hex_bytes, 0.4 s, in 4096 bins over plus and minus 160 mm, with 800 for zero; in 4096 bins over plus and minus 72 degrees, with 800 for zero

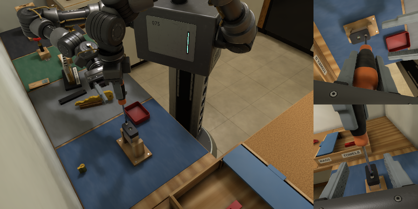R -166 553 582, 53 26 -81, -84 0 -55, 60. L -136 493 536, 0 100 0, -7 0 100, 29. Base. Camera 1689, -3 72 69, 100 4 0

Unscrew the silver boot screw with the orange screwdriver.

80080080080080080075680D81980D803800D6CFF9800800800
